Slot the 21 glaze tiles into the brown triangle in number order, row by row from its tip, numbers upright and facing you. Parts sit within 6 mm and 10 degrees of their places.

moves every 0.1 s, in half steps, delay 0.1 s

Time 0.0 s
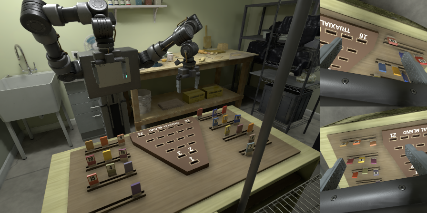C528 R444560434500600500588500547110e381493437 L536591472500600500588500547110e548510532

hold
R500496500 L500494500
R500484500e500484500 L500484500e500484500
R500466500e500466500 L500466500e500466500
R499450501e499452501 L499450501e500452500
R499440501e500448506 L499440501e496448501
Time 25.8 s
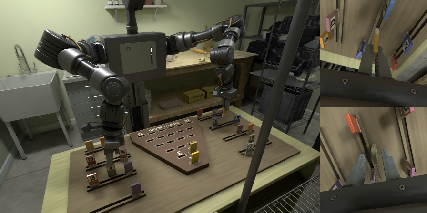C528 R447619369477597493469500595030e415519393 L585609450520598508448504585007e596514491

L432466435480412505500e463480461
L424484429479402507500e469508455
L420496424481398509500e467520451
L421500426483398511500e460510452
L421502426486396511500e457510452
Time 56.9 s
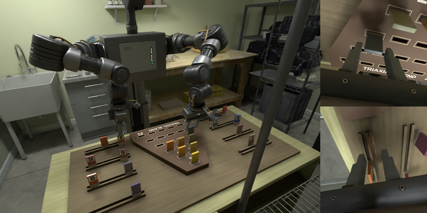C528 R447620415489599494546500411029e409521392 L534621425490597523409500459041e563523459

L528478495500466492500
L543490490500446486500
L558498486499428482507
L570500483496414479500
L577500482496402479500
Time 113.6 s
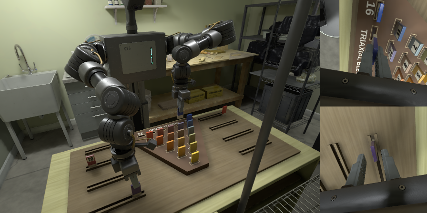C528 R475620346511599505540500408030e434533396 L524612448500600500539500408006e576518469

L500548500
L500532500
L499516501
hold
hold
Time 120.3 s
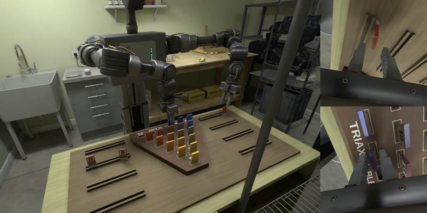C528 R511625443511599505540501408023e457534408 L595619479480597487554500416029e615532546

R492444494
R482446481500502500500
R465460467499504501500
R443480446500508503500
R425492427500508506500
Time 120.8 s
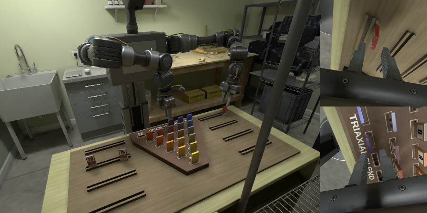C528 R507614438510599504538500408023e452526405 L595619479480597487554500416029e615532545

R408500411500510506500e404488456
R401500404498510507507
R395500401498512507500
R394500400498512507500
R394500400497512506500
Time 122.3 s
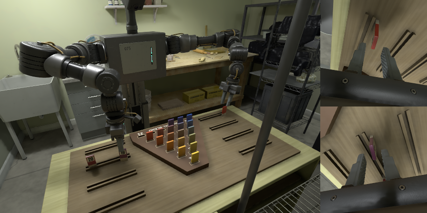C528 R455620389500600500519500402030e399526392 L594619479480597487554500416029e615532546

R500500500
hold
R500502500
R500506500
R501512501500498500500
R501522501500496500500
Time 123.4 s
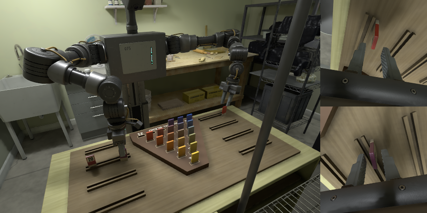C528 R455627390500600500521500402030e401530391 L594619479480597487554500416029e615532546

R500506500
hold
hold
hold
hold
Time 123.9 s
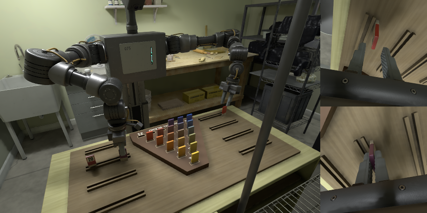C528 R455628390500600500521500402007e401531391 L594619479480597487554500416029e615532546

R500494500500500500497
R500484500
R503464503500508500500
R508442512500518500500
R518424522500536500500e510446507
R527414532500554500500e519426512
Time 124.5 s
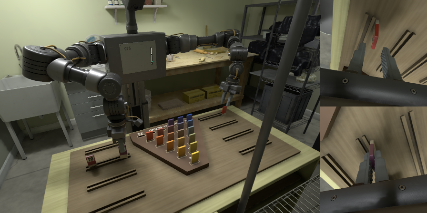C528 R456622390500600500516500401006e401528391 L594619478480597487554500416029e615532546

R537422542500574500500e535434514
R545442554500590500500e546448514
R551466559500602500500e556462513
R552486558500606500500e562480510
R552498558501606501500e565500507
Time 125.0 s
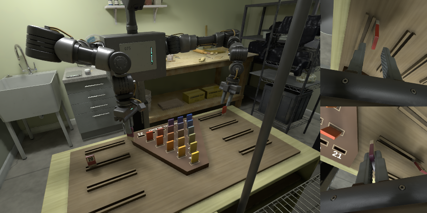C528 R465606401500600499455500411006e409514394 L594619479480597487554500416029e615532546

R551500559500606500500e562506507
R552500561500606500500e567488516
R552500561501608499500e569488520
R552500561501606499500e569498520
R552500561500608500500e565510516
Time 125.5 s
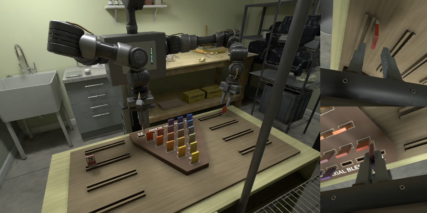C528 R478606415500600500402500479006e425512397 L594619479480597487554500416029e615532545

R551502559500606500500e569516520
R552506558500606500500e570502527
R551520556500602500500e570504530
R547534552500594500500e566522526
R537552545500582500500e559548519
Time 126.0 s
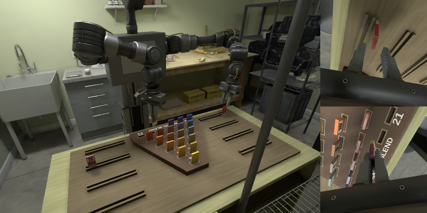C528 R491608429500600500421500562006e442513403 L594619478480597487554500416029e615532545

R527560535501562499500e545554512
R518556522501542499500e534550509
R510540510501522499500
R504522504500510500500
hold
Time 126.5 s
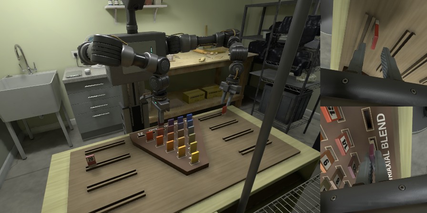C528 R498620437500600501459499591006e453524406 L595619478480597487554500416029e615532545

hold
hold
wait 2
R497498500
hold
hold
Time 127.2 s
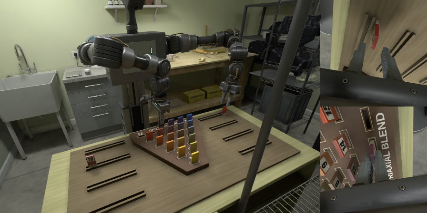C528 R498621437500600500460499592006e453525406 L594619479480597487554500416029e615532545

hold
R500502500499500499500
R500506500
R500512500
R500516500
R500518500
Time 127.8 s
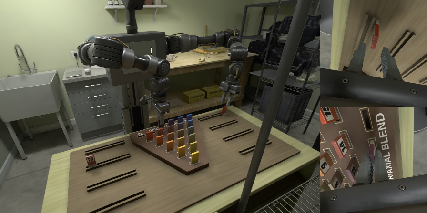C528 R498622437500600500460500592006e453526406 L594619479480597487554500416029e615532545

R500518500
R500514500
R500508500500500500516
R500504500
R500504500
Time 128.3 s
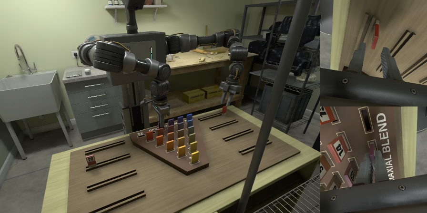C528 R498626437500600500460500592006e454529405 L594619479480597487554500416029e615532545

hold
R499500501
R499488501
R500476500
R497456497
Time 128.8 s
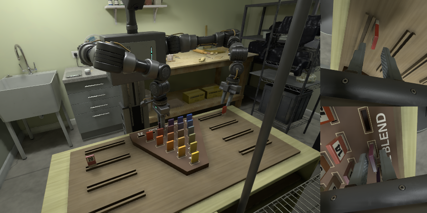C528 R498626437500600500460500592022e454529405 L595619479480597487554500416029e615532545

R493444496
R478446485
R463460472
R438480452e429476468
R418492437e408482461
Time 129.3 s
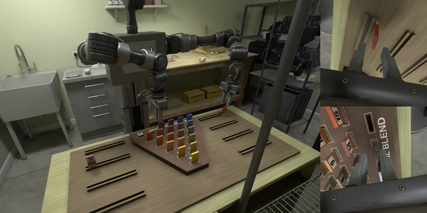C528 R494615434500600500460500592022e448521403 L595619479480597487554500416029e615532545

R400500424
R390500417500500500507
R386500415
R386500415
R386500415e363496487
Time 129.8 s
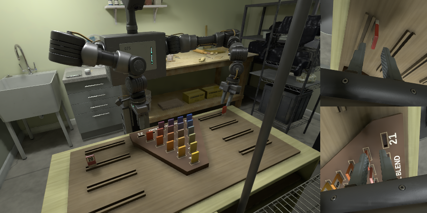C528 R471614417501600500460500592025e420519394 L594619478480597487554500416029e615532546

R386500415e368494498
R388500414
R388500414
R392500418
R397500424
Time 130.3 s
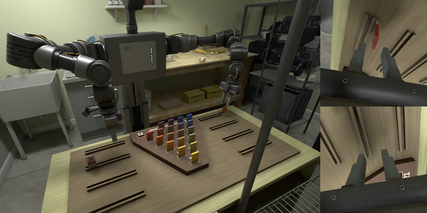C528 R443614396500600500460500592029e388519394 L594619479480597487554500416029e615532546

R415500437
R435504452e456502514
R461516468
R479526481
R490530493
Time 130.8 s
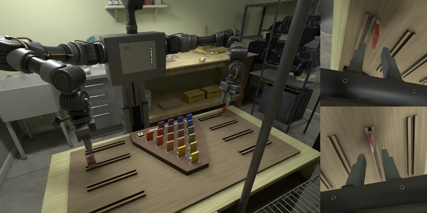C528 R424615382500600500460500592029e371521398 L594619479480597487554500416029e615532546

R496524498
R499514499
hold
hold
hold
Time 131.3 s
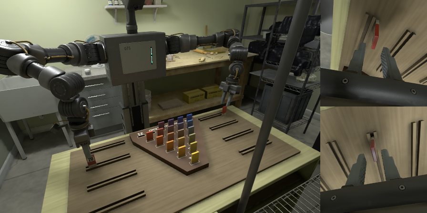C528 R423620381500600500460500592029e371524398 L594619479480597487554500416029e615532545

hold
R501504501
R501510501501500501500
R501518501
R501526501
R501530501500498500500
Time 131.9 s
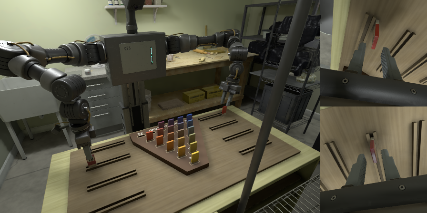C528 R423622381499600500460499592029e372525397 L594619479480597487554500416029e615532545

R501530501
R500524500
R500516500500500500477
R500508500
R500504500
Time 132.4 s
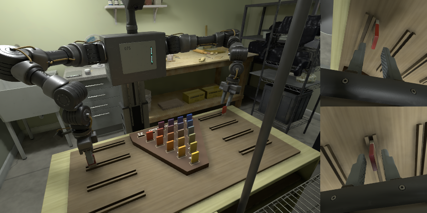C528 R423628381499600501459499591028e373529396 L594619479480597487554500416029e615532545

hold
hold
hold
R500498500500500500497
R500490500
R501478501500498500500
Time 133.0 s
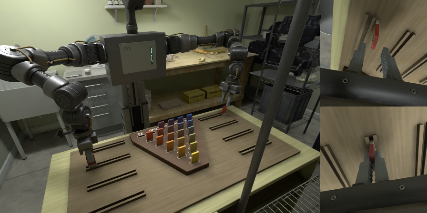C528 R423628381500600500459499591006e373529396 L594619479480597487554500416029e615532546

R508460509500488500500
R517448515500476500500
R530454526500456500500e521466499
R542470535500438500500e534468495
R554486545500420500500
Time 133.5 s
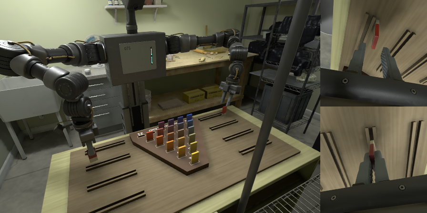C528 R426620383500600500446500584006e374524397 L594619479480597487554500416029e615532545

R562496551500408500500
R566500555501402499500
R568500557501400499500e572488489
R568498557500400500500
R566498555500400500500
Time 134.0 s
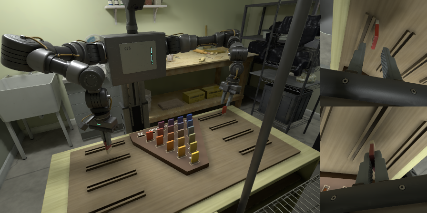C528 R441618396500600500403500524006e387520394 L594619479480597487554500416029e615532545

R568500557500400500500
R568500557501400499500e583492501
R565500557501400499500e586488506
R565500554500400500500
R566500555500400500500
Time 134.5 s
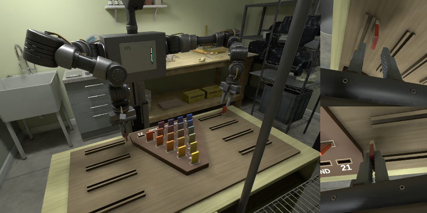C528 R458618409500600500418500443006e408517393 L594619479480597487554500416029e615532545

R568500557500400500500
R568500557501400499500
R566500555501400499500e584492525
R561498553501408499500
R555498547500416500500
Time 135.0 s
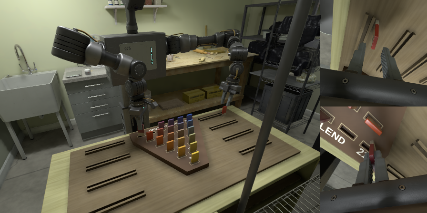C528 R474618422500600500488500401006e429516397 L595619479480597487554500416029e615532546

R544502538500434500500
R530508526500452500500
R517514515501472499500
R507518507500486497500
hold
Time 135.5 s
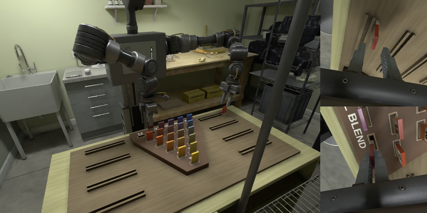C528 R484619431500600500538500408006e442516402 L595619479480597487554500416029e615532546

R500506500
R500500500500500500500
hold
hold
R500502500 L500504500
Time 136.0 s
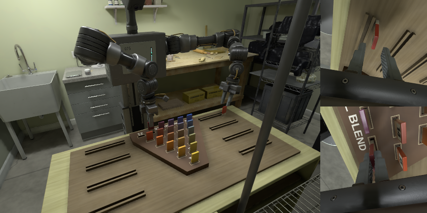C528 R484621431501600500540500408006e442518402 L595619479480597487554500416029e615532546

R500504500500500503500 L500510500
R501508501 L501520501
R501510501500500503500 L501528501
R501514501 L501532501
R500514500 L500532500
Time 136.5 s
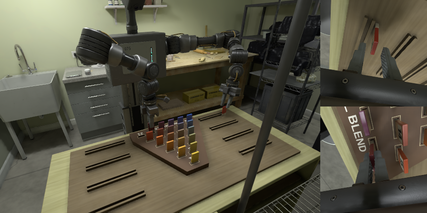C528 R485623431499600500540500408006e444519402 L595624479480597487554500416029e615534545

R500514500 L499524499
R499512499 L499516501500500500477
R500510500 L500508500
R500508500500500500516
L500502500
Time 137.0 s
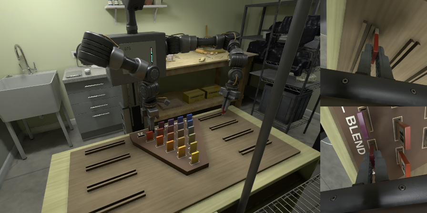C528 R485626431499600500540500408006e444522402 L595628479480597487554500416007e615536544

R499504501
hold
R497500500 L500500500500500500497
R490490496499500501500 L500492500
R476476489498502504500 L500478500
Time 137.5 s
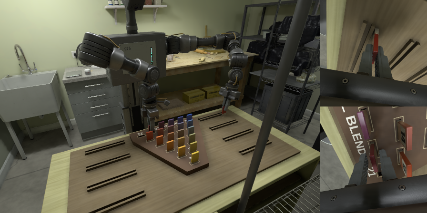C528 R484626431499600500540500408022e445522402 L595628479480597487554500416007e615536544

R454452480498506507500 L496452498e498476507
R430430470498508510500 L490428496
R405412461498512513500e420416494 L473412489
R384406453497514517500e402410499 L455408482
R370404447495514518500e390410506 L429420471503502500500
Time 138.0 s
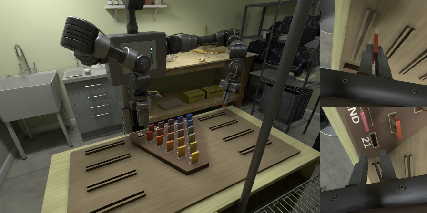C528 R469611425491600499534502406022e434511400 L592614478480597486554499416007e615531545

R367410444494514520500 L409438459503504500500
R366426443495516521500 L390464450500506500500
R367448444495516521500 L378484445500506500500e486470398
R374470449494514520500 L371496443e478476381
R389486453492512518500 L373498442501504501500e467476372
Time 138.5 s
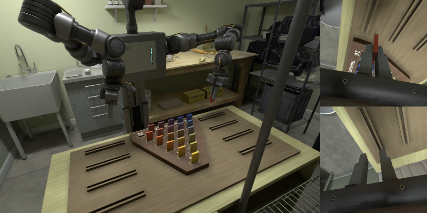C528 R438594412476597496522502402022e406494402 L568603467480597488551500414007e613523530

R412500462494510514500 L371500443499504501500e457482370
R436508473497508511540 L373500444499506501500e448486370
R461514485498504507540 L373500444499506501500e433486368
R480518491498502504540 L373500444
R494512497499500501540 L373500444500504500500
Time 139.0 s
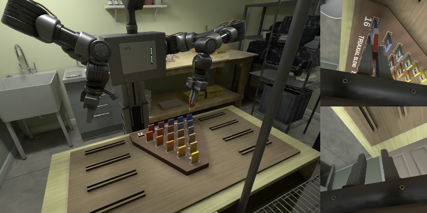C528 R421595405467594495515500401035e394495402 L537603454479597489548500412007e601518498

R499504499499500501540 L371498443499504501500
R499500501500500500540 L373498444499506501500e398494396
R499500501500500500539 L374498446499506501500e395494407
L373498444e388496414
L373500444500504500500e382502422
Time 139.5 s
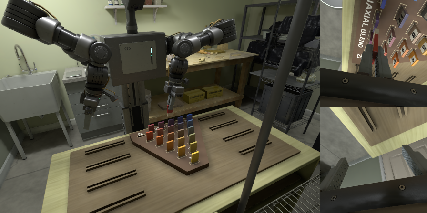C528 R420596405466594495515500401107e394496401 L506603440479597489544500410007e577516470

L376500444500504500500e381504433
L381502447500506500500e384506445
L395508453499504501500e398514456
L413520464499504501500e416520467
L443542474e441530476
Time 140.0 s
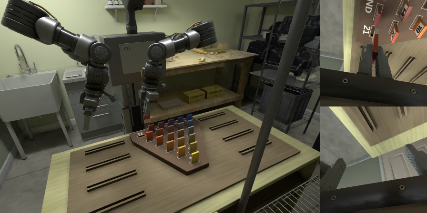C528 R420596405466594495515500401110e394496401 L477604428479597491541500409007e549517455

L465558484e461540482
L486568491
L497564497
L501550501
L501530501
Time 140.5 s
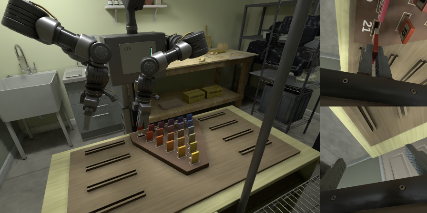C528 R420596405466594495515500401110e394496402 L470618425478597491540500408007e539527450

L501514501
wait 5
R501500501
hold
hold
hold
